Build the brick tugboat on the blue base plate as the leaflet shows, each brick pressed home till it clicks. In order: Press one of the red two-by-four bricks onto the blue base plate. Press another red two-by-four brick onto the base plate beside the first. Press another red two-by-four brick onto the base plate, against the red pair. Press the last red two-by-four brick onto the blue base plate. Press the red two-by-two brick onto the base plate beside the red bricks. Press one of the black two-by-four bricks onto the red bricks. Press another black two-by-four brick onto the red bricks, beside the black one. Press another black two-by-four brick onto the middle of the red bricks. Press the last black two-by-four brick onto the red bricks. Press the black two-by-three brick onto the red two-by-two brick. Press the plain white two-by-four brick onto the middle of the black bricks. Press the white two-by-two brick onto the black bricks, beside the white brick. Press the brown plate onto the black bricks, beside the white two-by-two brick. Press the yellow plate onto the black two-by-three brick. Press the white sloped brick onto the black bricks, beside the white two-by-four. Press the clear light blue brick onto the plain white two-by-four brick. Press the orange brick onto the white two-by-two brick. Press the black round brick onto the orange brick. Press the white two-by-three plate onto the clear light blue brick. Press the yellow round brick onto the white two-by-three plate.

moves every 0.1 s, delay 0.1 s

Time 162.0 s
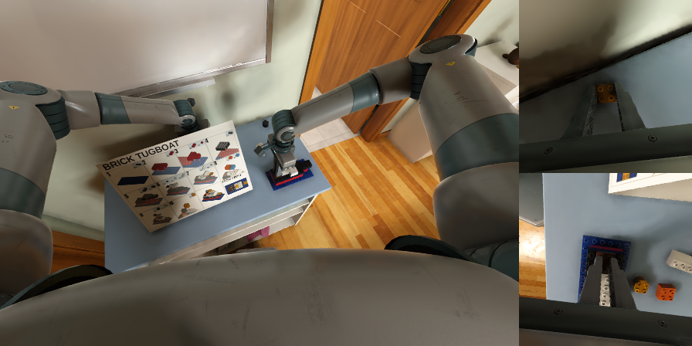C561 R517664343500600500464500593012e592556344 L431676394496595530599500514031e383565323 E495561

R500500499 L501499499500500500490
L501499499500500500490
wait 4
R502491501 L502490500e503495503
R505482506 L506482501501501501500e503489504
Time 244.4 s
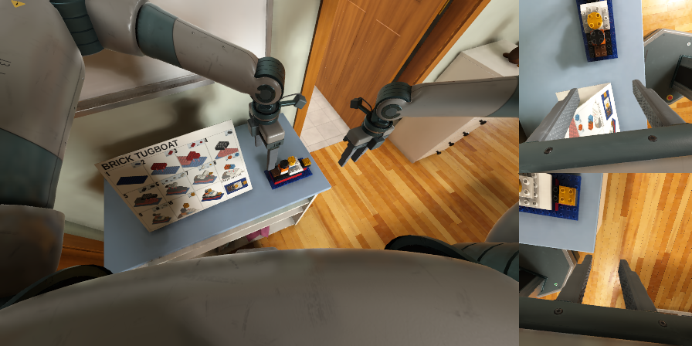C561 R580643343500600500593500537045e647542302 L503626338500600500537500407089e423528338 E495561

hold
hold
hold
hold
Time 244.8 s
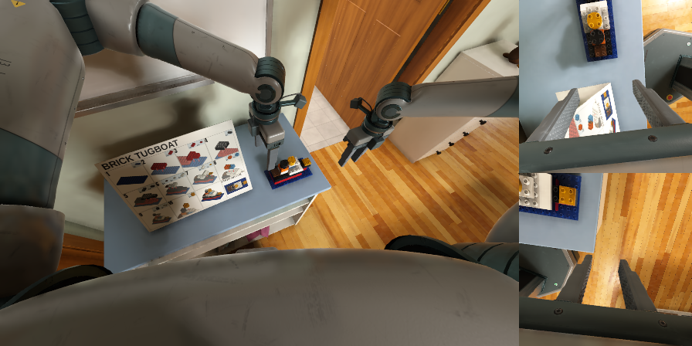C561 R580643343500600500593500537045e647542302 L503626338500600500537500407089e424528338 E495561

hold
hold
hold
hold
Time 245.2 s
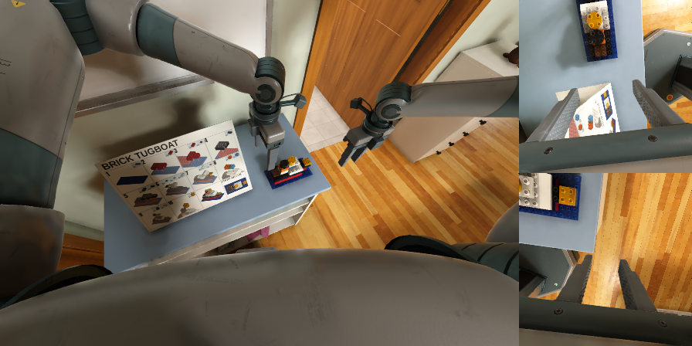C561 R580643343500600500593500537045e647542302 L503626338500600500537500407089e424528338 E495561

done
